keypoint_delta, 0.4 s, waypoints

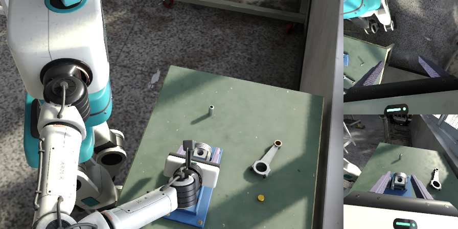R 80 1007 641, 23 57 79, 96 0 -28, 73. L -8 808 1135, 0 100 0, -17 0 99, 128. Base. Camera 1082, 0 80 60, 100 0 0

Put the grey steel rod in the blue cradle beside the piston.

R546453514486535472491546459 L500500500 B499500500
